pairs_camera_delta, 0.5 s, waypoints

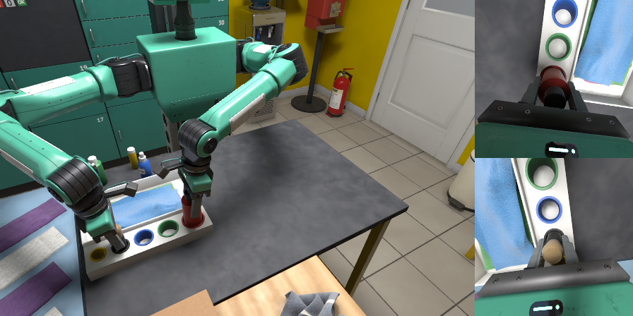R -295 198 718, 15 73 67, 45 55 -70, 31. L -123 127 774, -16 83 53, -46 -54 70, 48. Base. Camera 667, 1 -79 -61

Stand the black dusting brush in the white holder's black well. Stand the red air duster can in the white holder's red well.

R: position x=+0 y=+2 z=+1 rotation rx=+0.0 ry=+0.1 rz=-0.1 grip=+13 | L: position x=+0 y=+1 z=+0 rotation rx=-0.3 ry=-0.1 rz=+0.1 grip=+18 | base forward=+0 left=+0 turn_left=+0.0
